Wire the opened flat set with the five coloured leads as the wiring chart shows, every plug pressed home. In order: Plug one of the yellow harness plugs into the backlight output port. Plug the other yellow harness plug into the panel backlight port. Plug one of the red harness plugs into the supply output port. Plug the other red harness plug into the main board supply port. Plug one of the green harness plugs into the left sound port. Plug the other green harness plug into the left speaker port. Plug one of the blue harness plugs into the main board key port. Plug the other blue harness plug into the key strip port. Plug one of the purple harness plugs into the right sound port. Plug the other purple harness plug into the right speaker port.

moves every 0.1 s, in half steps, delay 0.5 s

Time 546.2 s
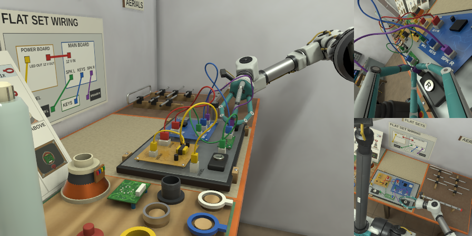C516 R541560451469540414501591542013t500487698i513507701m492508701e649509535

hold
hold
hold
hold
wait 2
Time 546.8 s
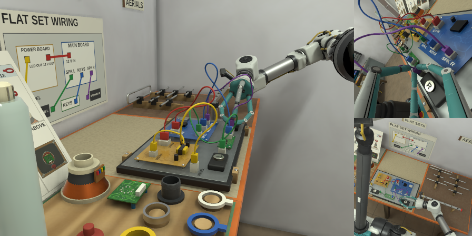C516 R541560450469541414501591543013t500489697i513509701m492509701e649509535

R503496497
R503500497
hold
R505500497
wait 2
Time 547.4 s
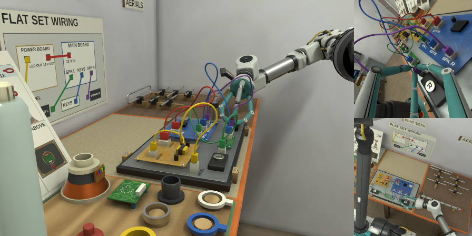C516 R541559450469541414501590543014t500489697i513509701m492510701e649509535

hold
Rt500498501i512507500m496502500
Ri511507499m494503500
Ri511508499m493504500
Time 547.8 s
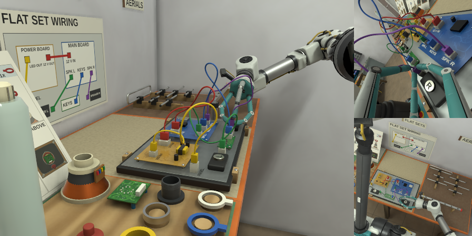C516 R541560450469540414500591542014t500488698i513508701m492509701e649509535

Ri506503500m498500500
Rt500498501i500499500m500497499
hold
Ri497498499m500498499
hold
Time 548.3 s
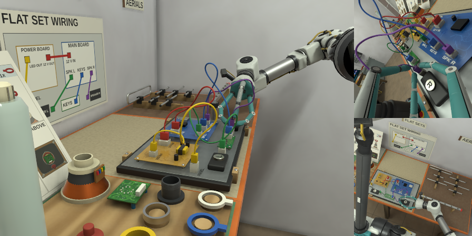C516 R542560450469540414501591542025t500487698i522514700m488511701e649509535

Rm500499500
hold
hold
R506488516t500494501i495496500m496502500
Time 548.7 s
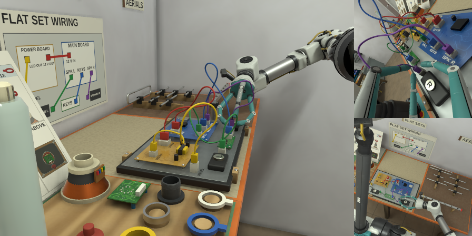C516 R542560450470540414501591542026t500486699i524514700m487509700e649509535

R514476534t500486501i499499500m491505500e521478491
R521458557502500500500t500479500i506503500m487507500e539464485
R525440566504500499500t500476499i512507500m486508500
R525420564509500498500t500475499i513508500m486508500
R521404555514500495500t500482499
R519392540516500494500t500496500
R514386528518500494500t500508501
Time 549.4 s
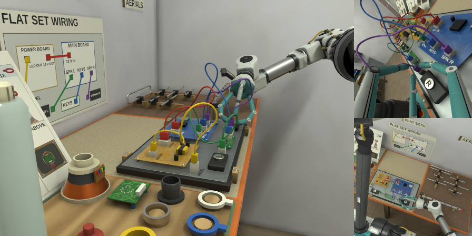C516 R543559452470540414501591542030t500479700i520511699m482510700e650508534

R510382519518500494500t500510501
R507382514518500494500t500507501
R504388507516500494500
R503402505514500495500t500501500
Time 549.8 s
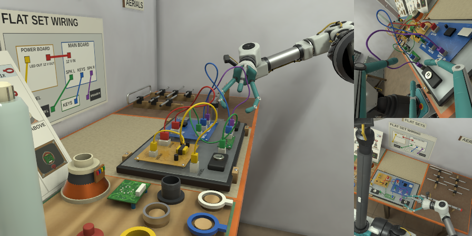C516 R546548463470544416502589546075t500448698i534520700m465520700e657500531

R501430502
R502460500
hold
hold
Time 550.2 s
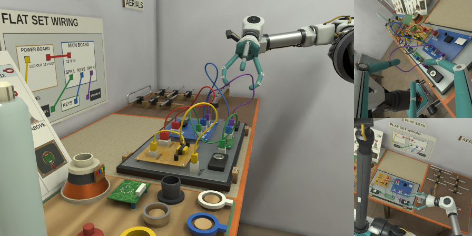C516 R548531467471553420505584554070t500458700i535521700m464521700e659497530

hold
hold
hold
hold
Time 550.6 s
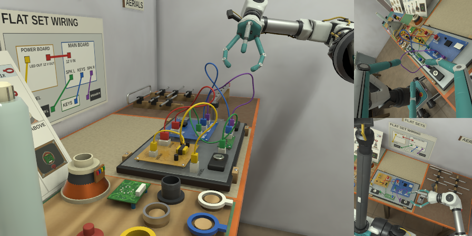C516 R548519469472559424507580559070t500459700i535521700m464521700e655499532

hold
hold
hold
hold
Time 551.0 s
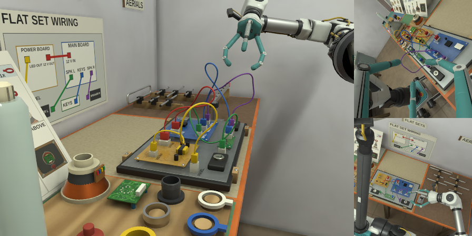C516 R548519469472558424506580559070t500459700i535521700m464521700e655500532

hold
hold
hold
hold
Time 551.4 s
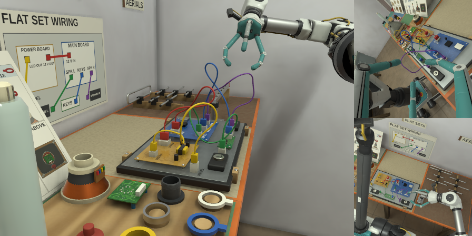C516 R548519469472558424506580559070t500459700i535521700m464521700e655500532

done
